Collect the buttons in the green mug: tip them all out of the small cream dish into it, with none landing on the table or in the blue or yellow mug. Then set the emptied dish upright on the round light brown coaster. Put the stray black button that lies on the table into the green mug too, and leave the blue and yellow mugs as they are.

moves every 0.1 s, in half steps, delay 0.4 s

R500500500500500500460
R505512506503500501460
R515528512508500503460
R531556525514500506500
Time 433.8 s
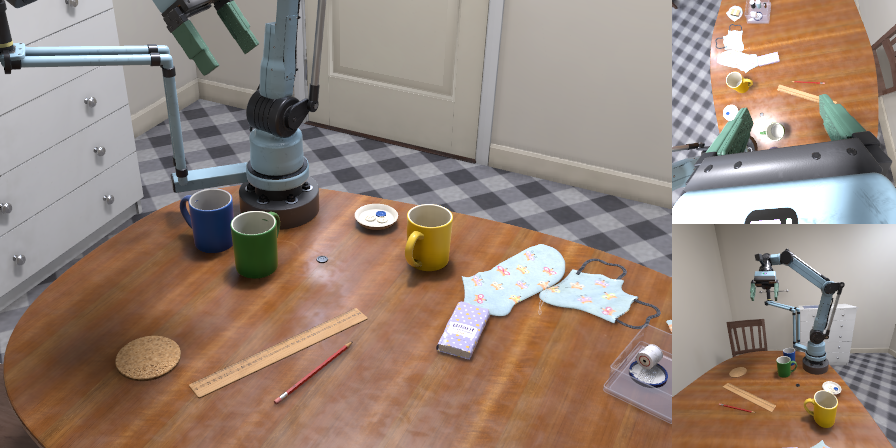C532 R463611537554578468453496412094

R544582538520500508460
R555602551525500510460
R559610553528500511463
R559612555530500511500
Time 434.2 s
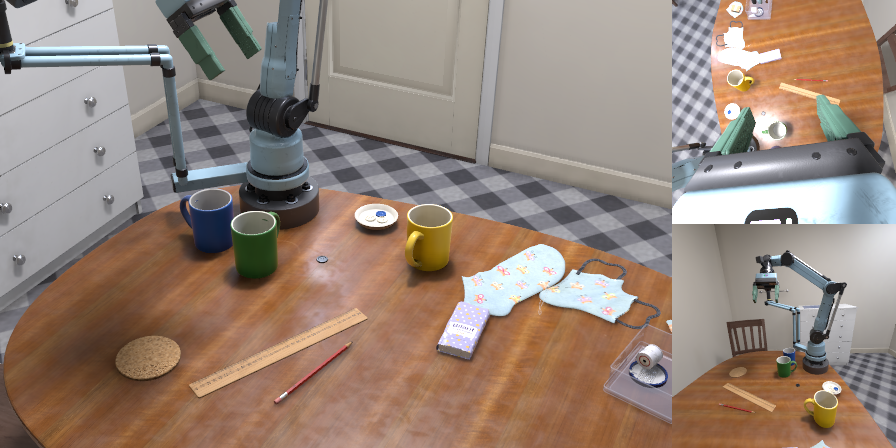C532 R464615539553579470453498412080

R559612553529500512500
R561612554528502511500
R560612552528502511500
R559612553528500511500
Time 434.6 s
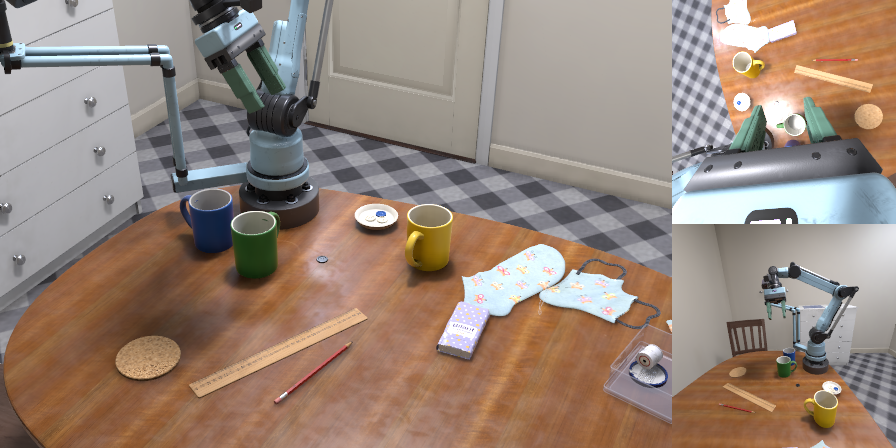C532 R475635549547587484452510413052

R559612553529500512500
R559612555526500511500
R560612552526502511500
R558610551526502511500
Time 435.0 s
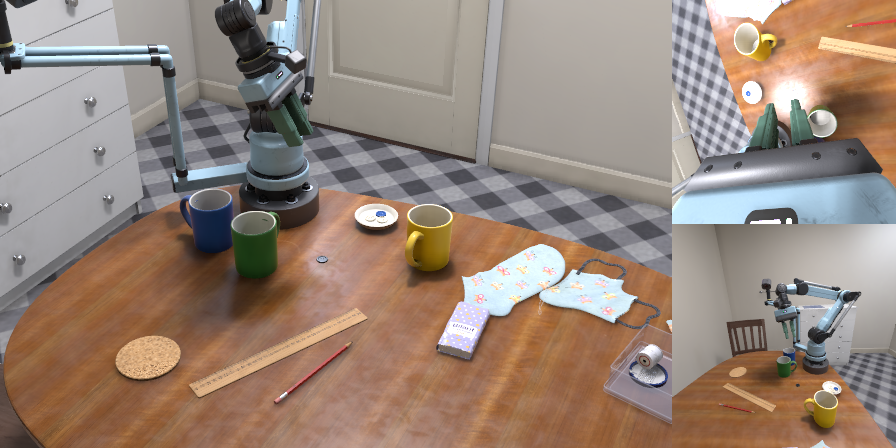C532 R487657559540592500450522416021

R556606548525502510500
R552598545522500509500
R545586540517500507500
R534568532513500504500
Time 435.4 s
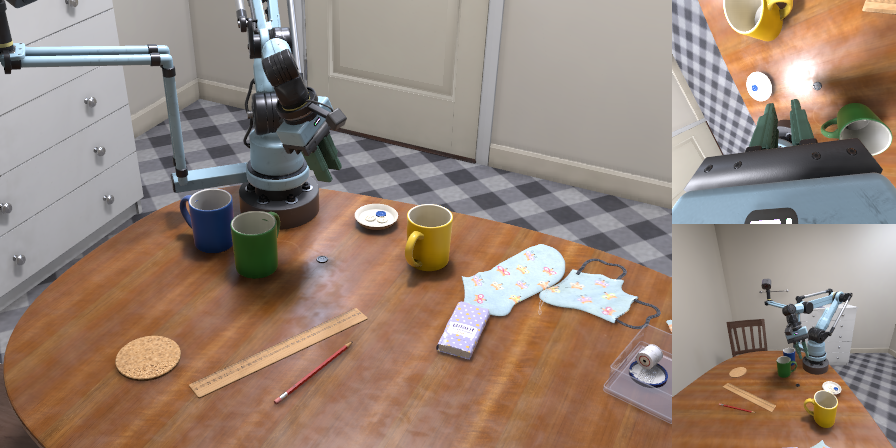C532 R498679570532593517448532421021

R523550522508502503500
R514530511505500502500
R506514504
hold
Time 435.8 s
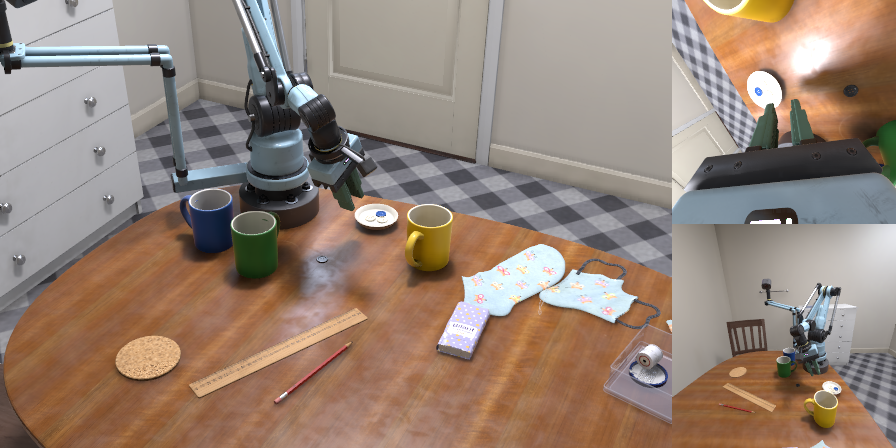C532 R507698579526592529445539426021

hold
hold
hold
R504510503
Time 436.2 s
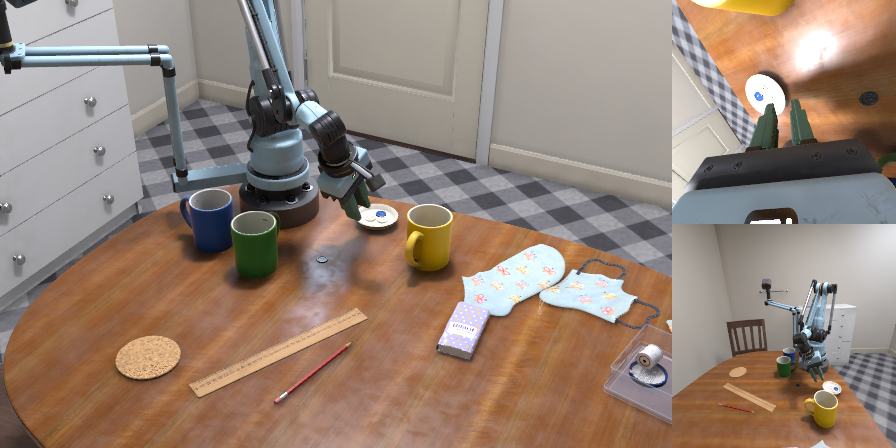C532 R510704581524591533444541427021

R508520507
R511532512
R513538516
R510538515
R509532513
R507524510
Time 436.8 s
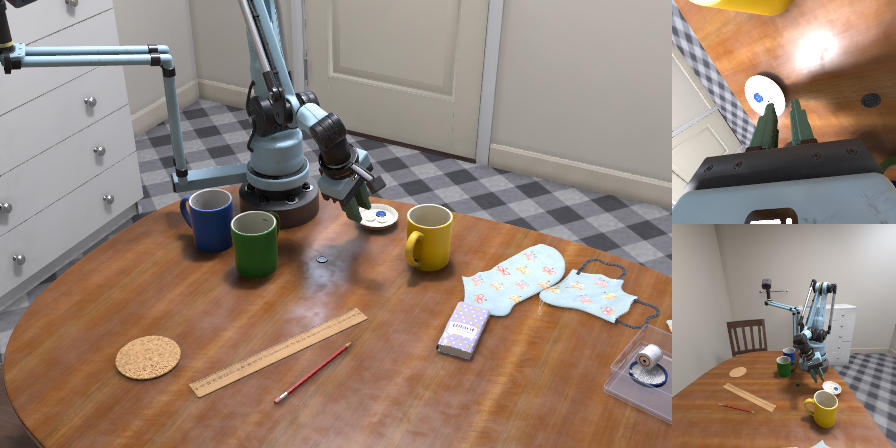C532 R510705582525591532445541427021

R505518506
R502510504
hold
hold
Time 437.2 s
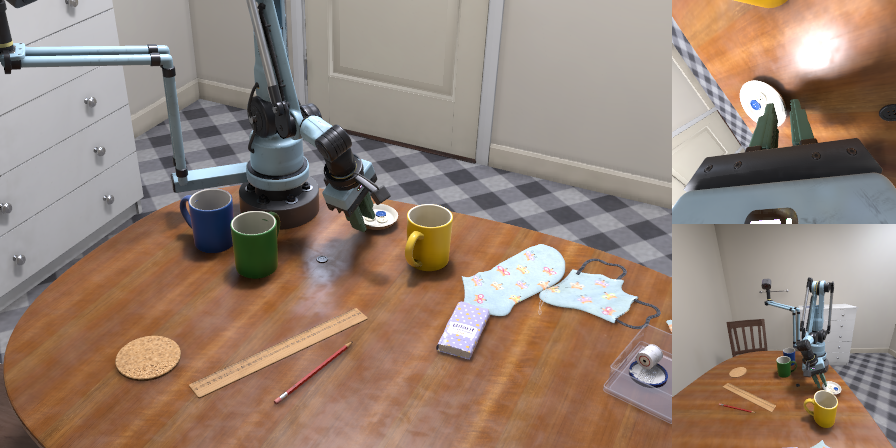C532 R512712584525591532445541427021

R500500500500500500479
hold
hold
hold
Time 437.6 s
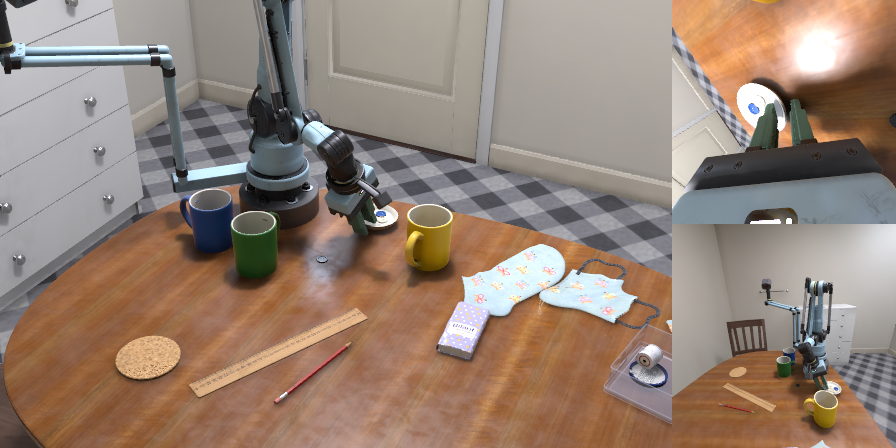C532 R513715585525591532445541427021

hold
hold
hold
hold
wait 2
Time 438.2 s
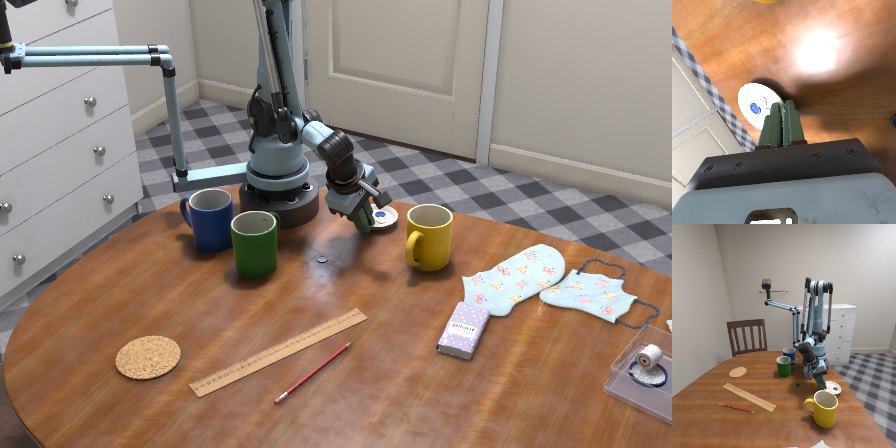C532 R513715585525591533445541428007

R496488497
R492474493499500503500
R481456485500500504500
R469444478501498506500
R449434465500496509500
R433430456499496512500
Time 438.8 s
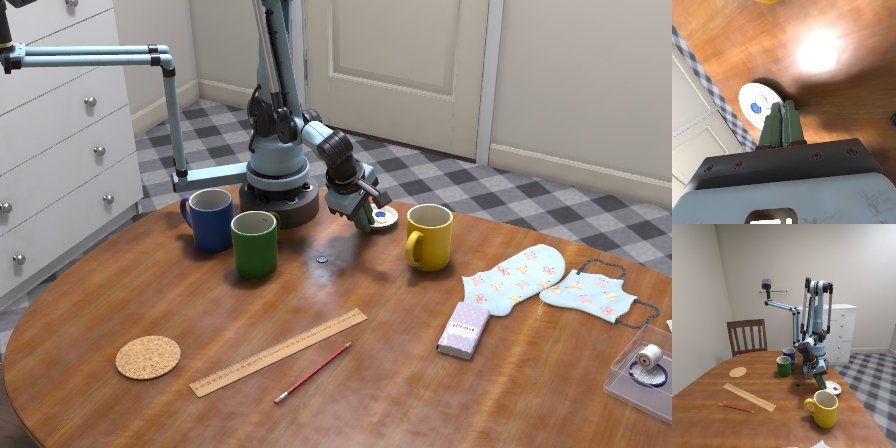C532 R513714585525591533445542428006

R421432446497496513500
R416438444495494512500
R412444442495494512500
R408448439495492512500
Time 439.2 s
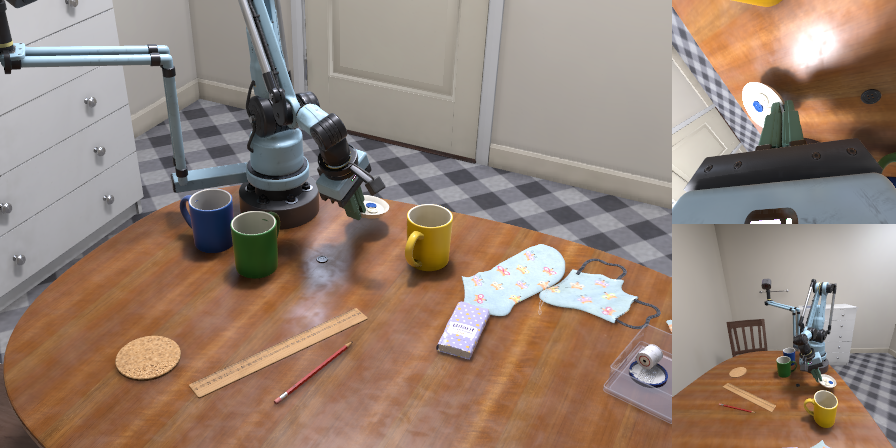C532 R506702580520592533444538427006

R407452437492492511500
R406456435492492511500
R404460435490494512500
R404464435491494513500
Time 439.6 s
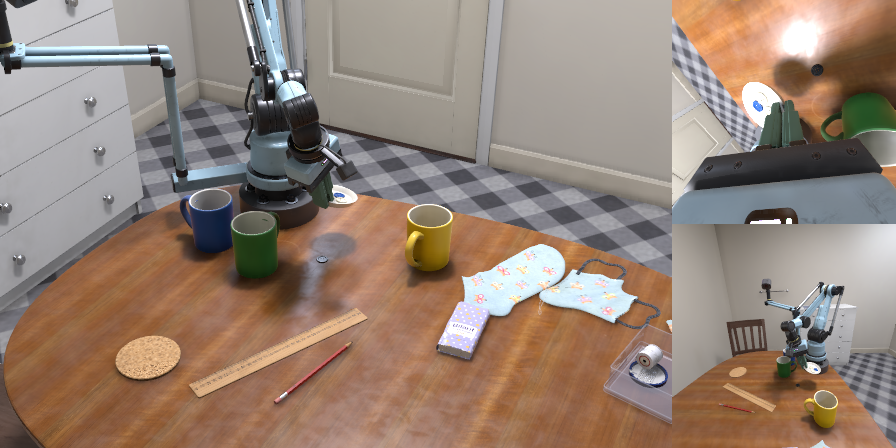C532 R492691570513594531444533424006

R404470435491492513500
R406478434492492511500
R415490442492494511500
R428502451493496508500
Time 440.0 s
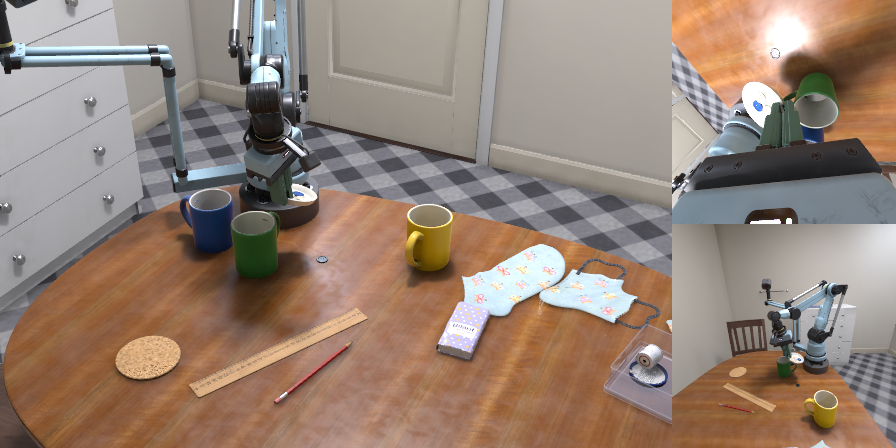C532 R474682558506596527445525420006

R451514466495496507500
R471520479
hold
R496506497
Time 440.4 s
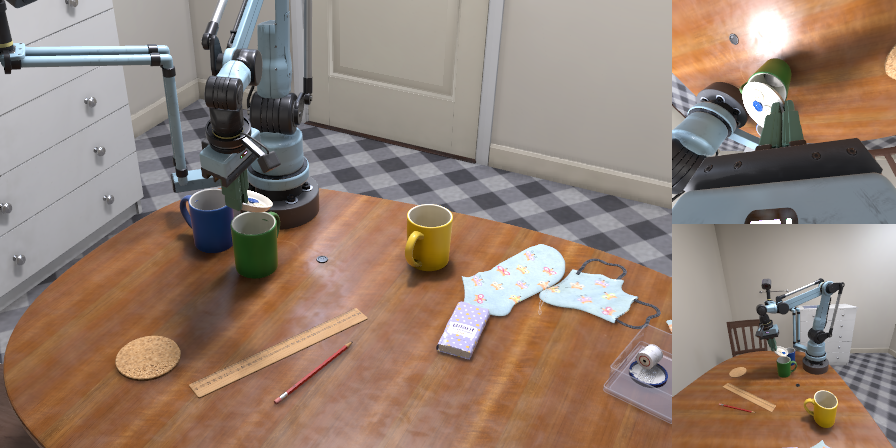C532 R456678545498598521447517417006

hold
hold
hold
R503496501495500507500
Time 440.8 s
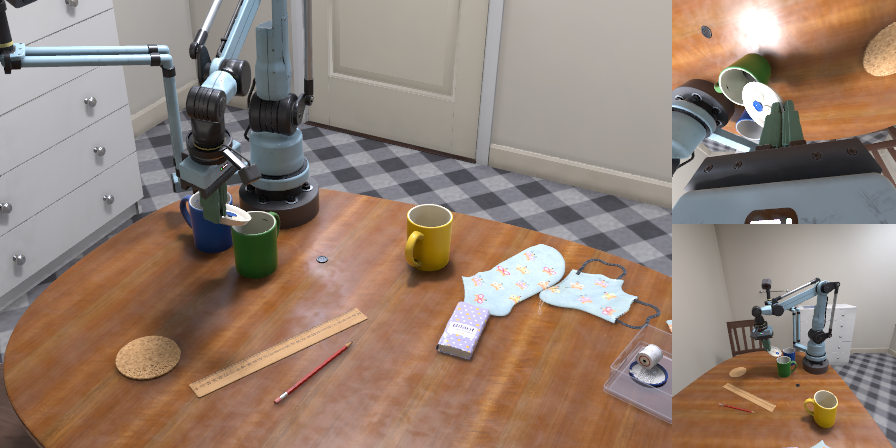C532 R449680541495598519448514415006

R504492503488500513500
R507488505479500524500
R511486508472500532500
R515484512466500540500
R517482516464500543500
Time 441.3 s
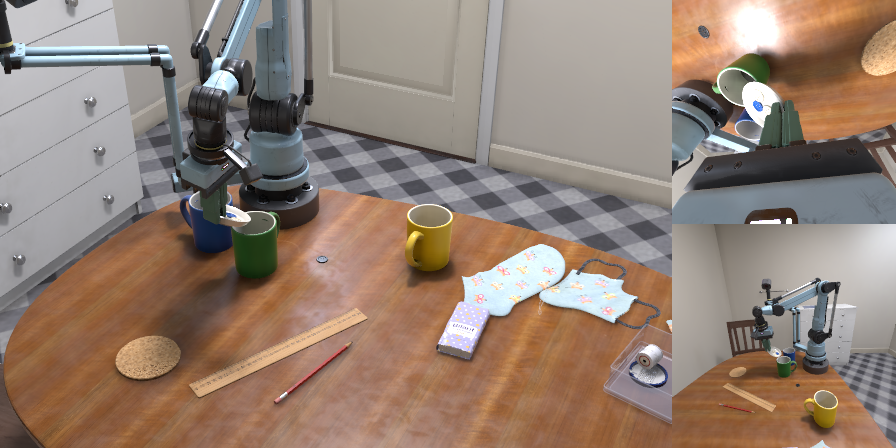C532 R450680541492598517448510415006

R520484517462500544500
R522486518462500544500
R522490518463500541500
R521492519466500540500
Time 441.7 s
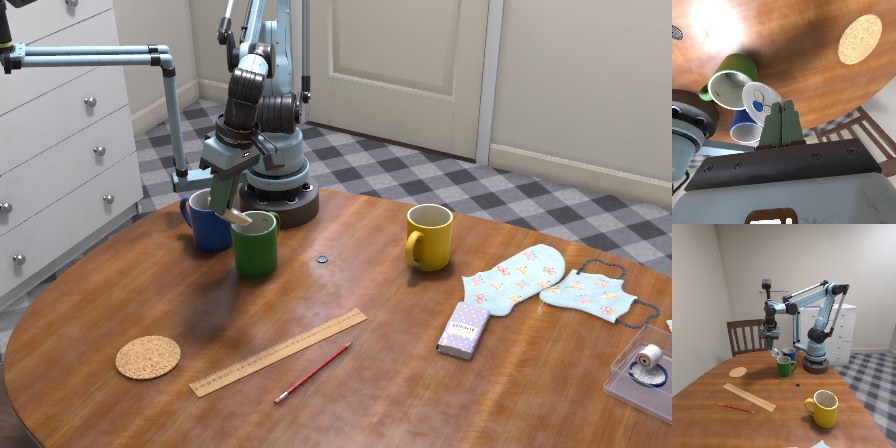C532 R452677543467594495450477417006

R520496517471500535500
R520496517473500532500
R517498516475500526500
R516498514479502524500
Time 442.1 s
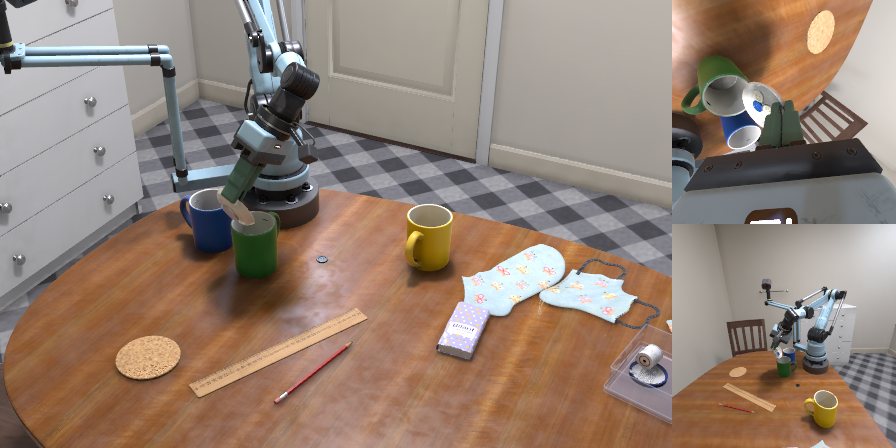C532 R456675546444579474460447425006

R515500512482502522500
R515500512482500522500
R514502513481500521500
R514500513481500521500
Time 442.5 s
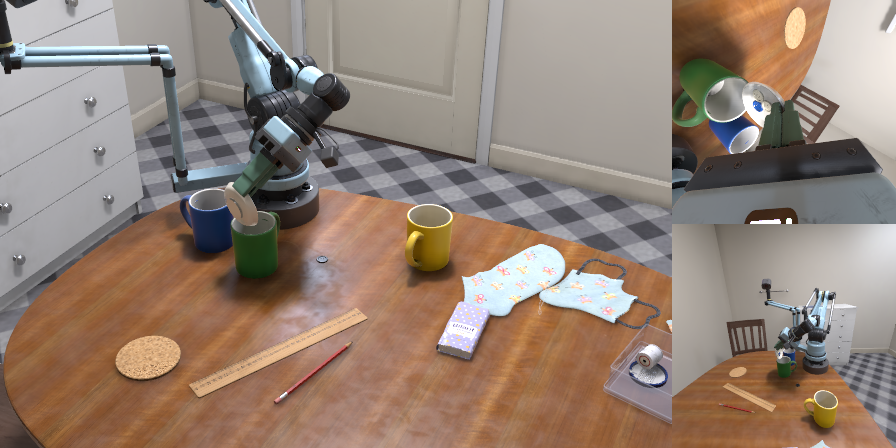C532 R460674550430560461473427437006

R512500510487502518500
R509500509489500514500
R505500504493500508500
hold
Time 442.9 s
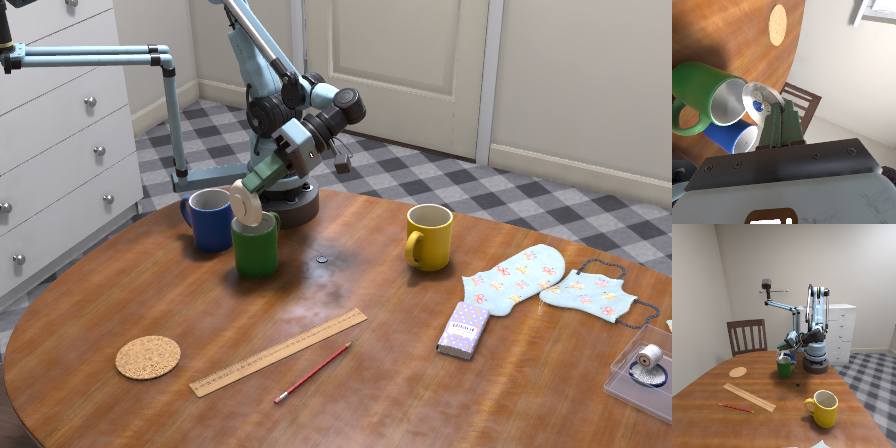C532 R462674552422544454484417447006

hold
hold
hold
hold
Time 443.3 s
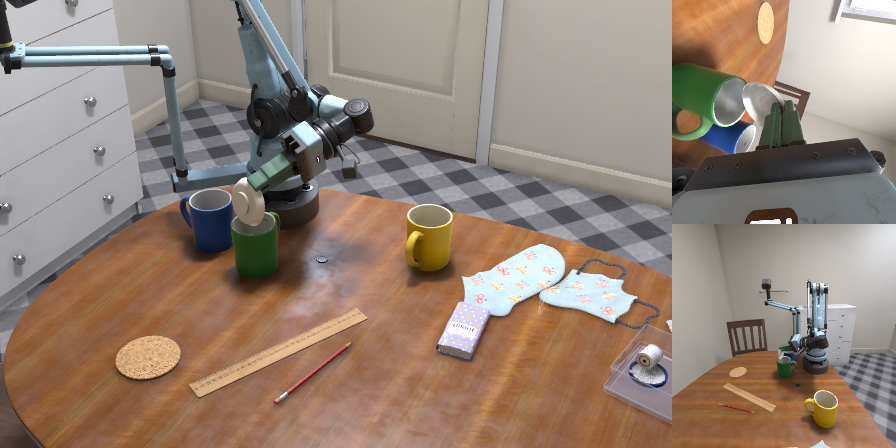C532 R464674554419534452491412453006

hold
R495496489504506495500
R486494476509512491500
R472494458515522481500
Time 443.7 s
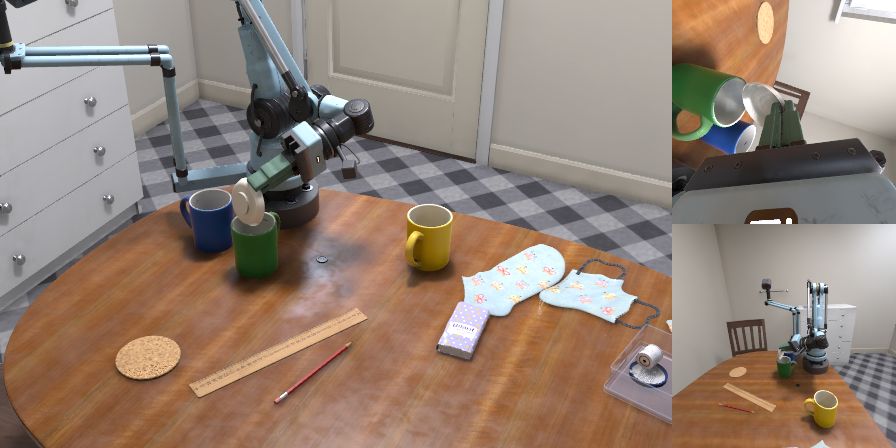C532 R464674553419534452491412453006

R460498444519528472500
R452502437520532465500
R449506434519534463500
R447510435517534462500
R445514436516536461500
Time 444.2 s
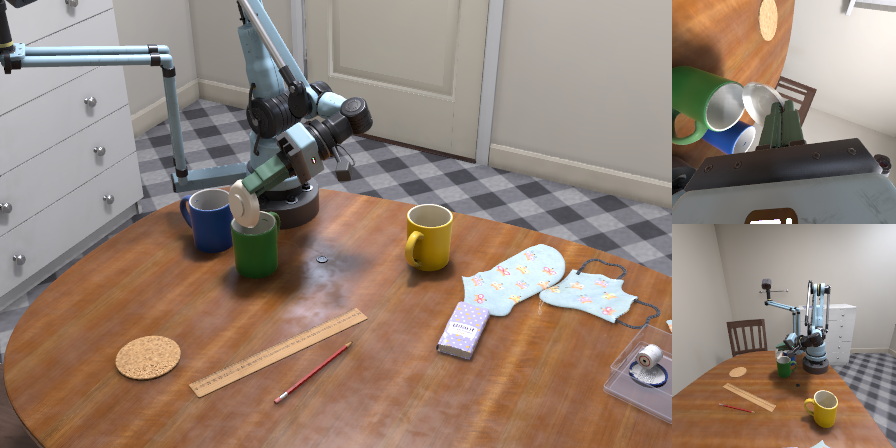C532 R461674549418541460482416449006

R445520440512536458500
R444522443511536456500
R444526448509536455500
R443528450506538454500
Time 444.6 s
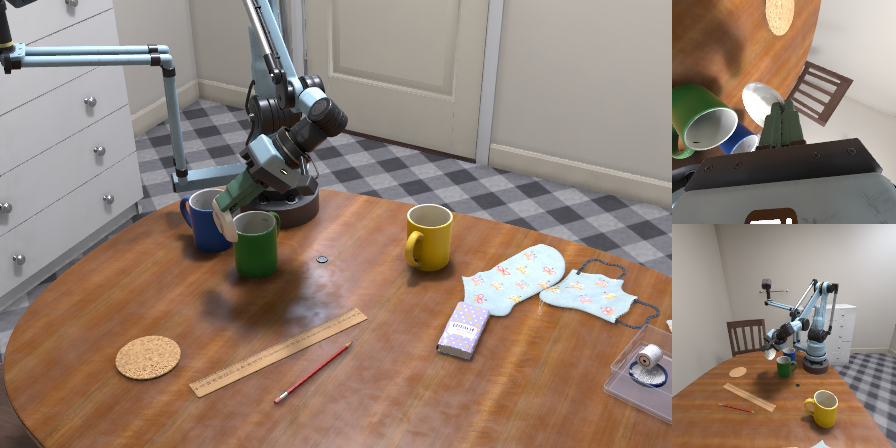C532 R452675537425564486451431446006

R445532454501538454500
R448534455499540453500
R451538457496540453500
R452542459493540452500
